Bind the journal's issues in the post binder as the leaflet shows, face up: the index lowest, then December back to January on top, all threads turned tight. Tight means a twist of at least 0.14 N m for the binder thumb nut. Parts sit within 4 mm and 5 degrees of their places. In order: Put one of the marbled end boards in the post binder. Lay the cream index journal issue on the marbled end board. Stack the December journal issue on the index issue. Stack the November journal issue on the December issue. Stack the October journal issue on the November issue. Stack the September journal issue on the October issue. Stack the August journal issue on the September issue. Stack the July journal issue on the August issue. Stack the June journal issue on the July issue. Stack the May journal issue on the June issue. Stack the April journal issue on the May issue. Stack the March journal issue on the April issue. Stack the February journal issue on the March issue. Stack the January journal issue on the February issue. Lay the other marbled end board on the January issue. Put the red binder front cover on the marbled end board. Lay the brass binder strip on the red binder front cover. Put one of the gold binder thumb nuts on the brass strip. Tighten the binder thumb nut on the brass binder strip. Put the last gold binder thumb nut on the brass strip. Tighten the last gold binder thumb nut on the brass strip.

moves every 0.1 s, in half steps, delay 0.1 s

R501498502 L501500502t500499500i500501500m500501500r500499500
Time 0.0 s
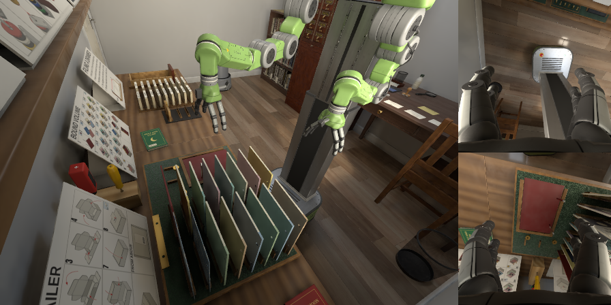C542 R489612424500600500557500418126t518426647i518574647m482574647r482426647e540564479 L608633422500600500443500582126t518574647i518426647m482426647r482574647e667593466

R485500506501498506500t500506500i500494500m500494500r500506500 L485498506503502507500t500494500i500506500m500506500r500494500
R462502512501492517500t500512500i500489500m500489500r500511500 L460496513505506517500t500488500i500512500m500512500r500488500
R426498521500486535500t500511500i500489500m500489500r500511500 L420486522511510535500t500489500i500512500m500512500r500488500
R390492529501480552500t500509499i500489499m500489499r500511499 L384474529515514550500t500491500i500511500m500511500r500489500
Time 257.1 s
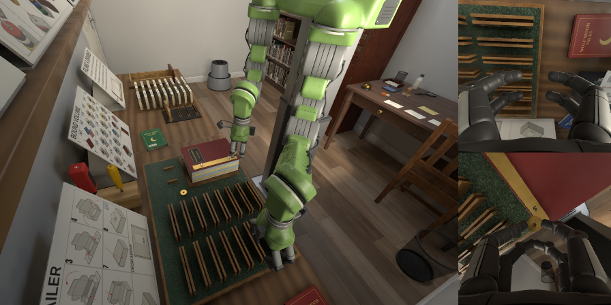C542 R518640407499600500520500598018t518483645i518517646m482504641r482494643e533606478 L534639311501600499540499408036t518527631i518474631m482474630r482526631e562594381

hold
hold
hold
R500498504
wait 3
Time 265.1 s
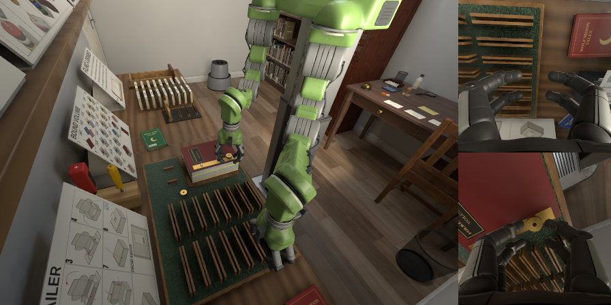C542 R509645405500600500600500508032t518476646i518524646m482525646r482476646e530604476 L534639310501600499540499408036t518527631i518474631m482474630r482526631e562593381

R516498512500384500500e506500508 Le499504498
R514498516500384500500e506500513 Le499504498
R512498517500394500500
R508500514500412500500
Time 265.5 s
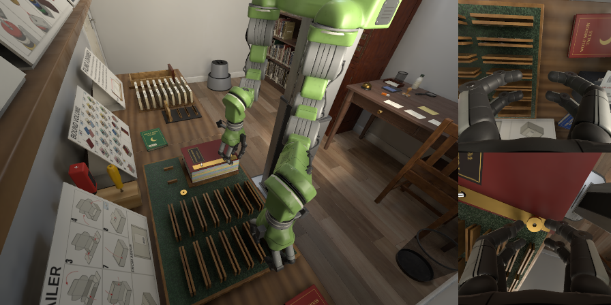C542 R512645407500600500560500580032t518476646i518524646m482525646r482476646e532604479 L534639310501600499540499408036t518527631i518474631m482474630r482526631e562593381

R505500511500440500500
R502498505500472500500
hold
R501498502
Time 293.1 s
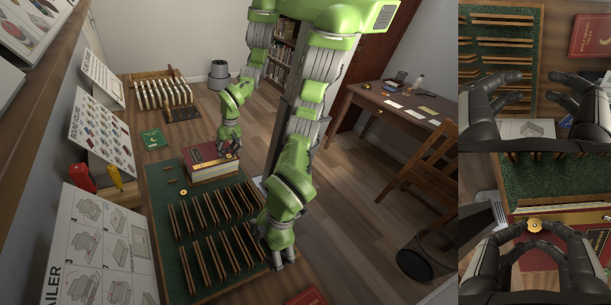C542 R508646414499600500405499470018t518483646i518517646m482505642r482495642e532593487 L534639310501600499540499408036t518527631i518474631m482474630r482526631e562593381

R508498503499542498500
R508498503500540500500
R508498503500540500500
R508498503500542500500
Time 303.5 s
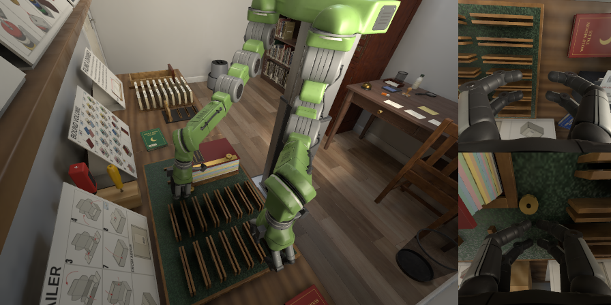C542 R461665375482598492539500408008t518487646i518512646m482512646r482488646e507589448 L534639310501600499540499408036t518527631i518474631m482474630r482526631e562592381

R507478506500498500500t500495500i500505500m500505500r500495500
R511460506500492500500t500490500i500511500m500510500r500490500
R517464508500466500500t500488500i500512500m500512500r500488500
R520480511500438500500
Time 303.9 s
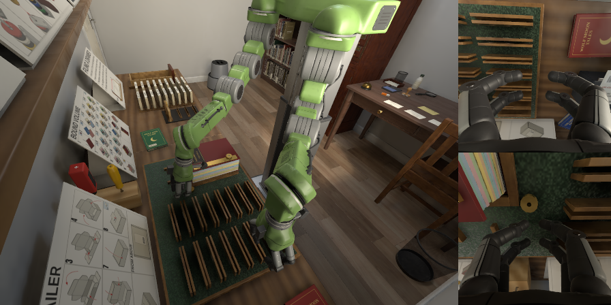C542 R462661375482598492541500409018t518482646i518517646m482517647r482483646e508591449 L534639310501600499540499408036t518527631i518474631m482474630r482526631e562592381

R523492512500416500500
R524496509500408500500
R524500509500404500500
R523502507500406500500
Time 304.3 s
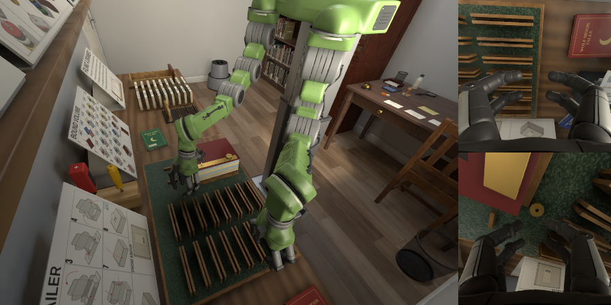C542 R467659376489598484583500444036t518474646i518526646m482526647r482474646e510599455 L534639311501600499540499408036t518527631i518474631m482474630r482526631e562592381

R522502506500414500500
R520500506500426500500
R514498507500444500500
R509498505500462500500
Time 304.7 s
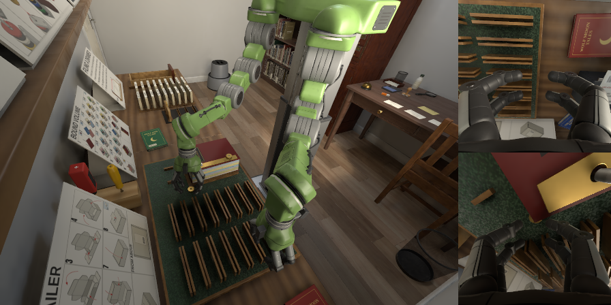C542 R472660377500598480600500502036t518474646i518526646m482526647r482474646e509601457 L534639310501600499540499408036t518527631i518474631m482474630r482526631e562592381

R506498504500480500500
hold
hold
hold
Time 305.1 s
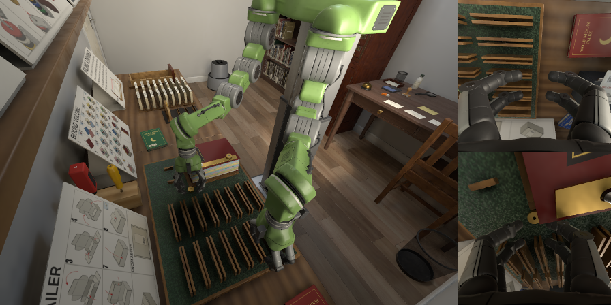C542 R473660377504598481598500520036t518474646i518526646m482526647r482474646e508601457 L534639310501600499540499408036t518527631i518474631m482474630r482526631e562592381

R502510504e498486496
R503522503e498486496
R502526504e499494498
R502522504e499502498
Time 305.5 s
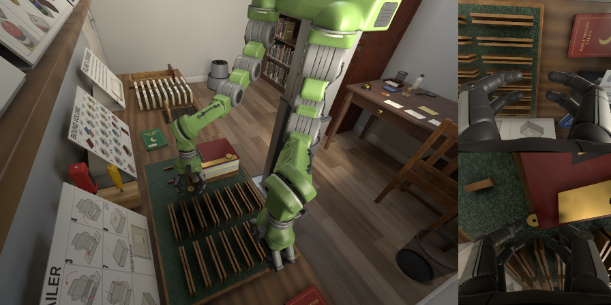C542 R473663377504598481598500520036t518474646i518526646m482526647r482474646e508599457 L534639310501600499540499408036t518527631i518474631m482474630r482526631e562591381

R501510502e499500498
Re499498498
hold
hold
Rt500505500i500495500m500494500r500505500
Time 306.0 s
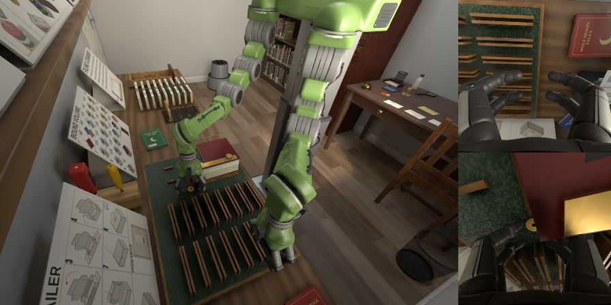C542 R473665377504598481598500520036t518474646i518526646m482526647r482474646e509600457 L534639310501600499540499408036t518527631i518474631m482474630r482526631e562591381

R500498504t500511500i500489500m500488500r500511500
Rt500512500i500489500r500511500
Rt500506498i500491497m500491497r500509497
Rt500512494i500480491m500481491r500518492
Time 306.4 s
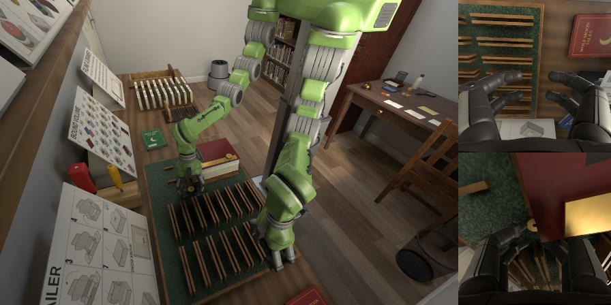C542 R473665377504598481598500520021t518482647i518519647m482516647r482483646e509600457 L534639310501600499540499408036t518527631i518474631m482474630r482526631e562591381

Rt500521489i500467482m500472483r500528484
Rt500524488i500467482m500474484r500526485
Rt500525488i500466482m500479488r500522488
Rr500521489
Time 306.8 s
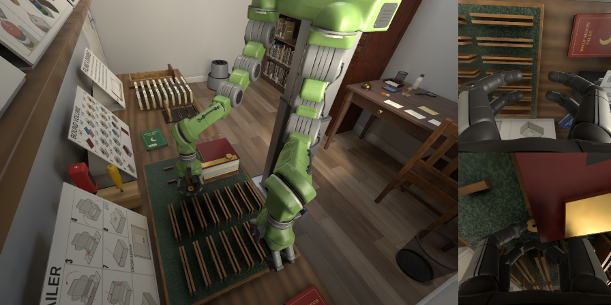C542 R473665377504598481598500520018t518483645i518517645m482505640r482494641e508600457 L534639310501600499540499408036t518527631i518474631m482474630r482526631e562591381

hold
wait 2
R502486504
R502468504
R502442505
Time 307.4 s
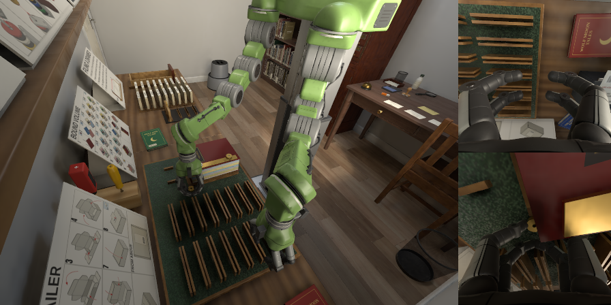C542 R473664377504598481598500520018t518483645i518517645m482505641r482495641e509600457 L534639310501600499540499408036t518527631i518474631m482474630r482526631e562591381

R506418508
R509400511500490500500
R518396521502474499500
R527420532502450499500e497488503 Le498498496
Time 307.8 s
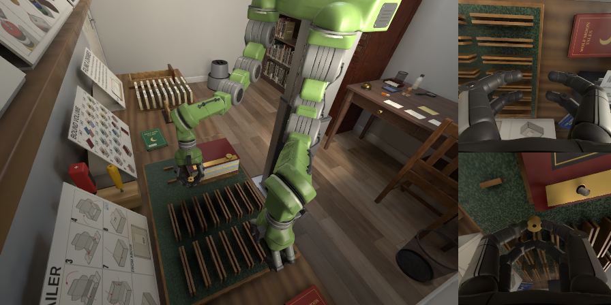C542 R474649378504598480597501522018t518483645i518517645m482505641r482495641e509598458 L534639310501600499540499408036t518527631i518474631m482474630r482526631e562591381

R536458543502424499500
R541492549502408499500
R544498551501404497500
R542502547501408497500
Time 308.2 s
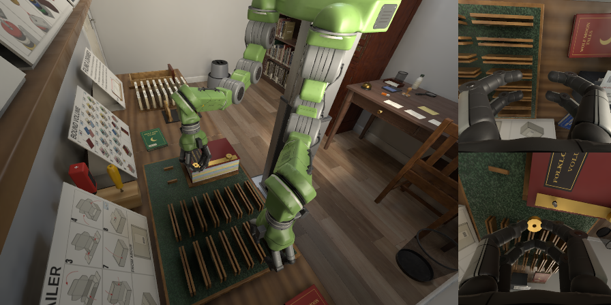C542 R482639387513598486570501571018t518483645i518517645m482505641r482495641e511599461 L534639310501600499540499408036t518527631i518474631m482474630r482526631e562591381

R538500542500416500500
R531500535500432500500
R522500525502452499500e509484505 Le498502496
R514500516502472499500e505482502 Le498504496
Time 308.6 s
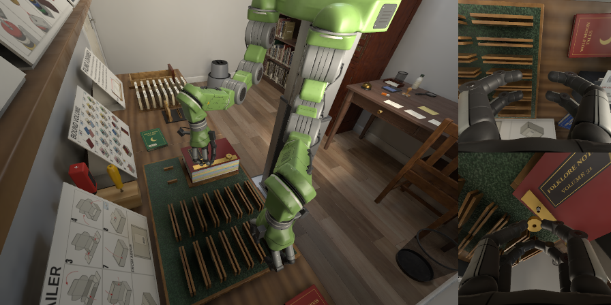C542 R489639394518598494527501596018t518483645i518517645m482505641r482495641e513600463 L534639310501600499540499408036t518527631i518474631m482474630r482526631e562591381

hold
R502500505
hold
hold
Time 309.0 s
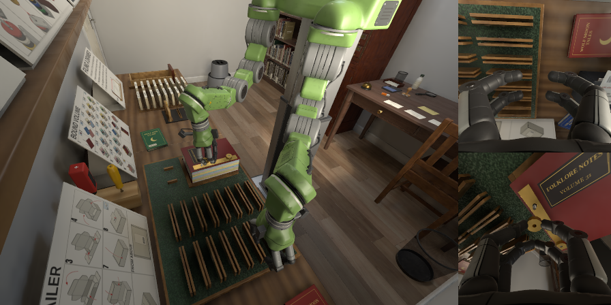C542 R490639396519598497515500599018t518483645i518517645m482505641r482495641e514597464 L534639310501600499540499408036t518527631i518474631m482474630r482526631e562592381

R488504507
R476508510
R478510510
R487508506
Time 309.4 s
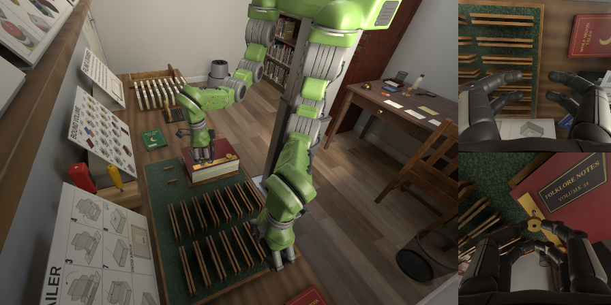C542 R487640397519598497515500599018t518483645i518517645m482505641r482495641e512598464 L534639310501600499540499408036t518527631i518474631m482474630r482526631e562592381

R495508504
R502508504
R503508503
R502512504
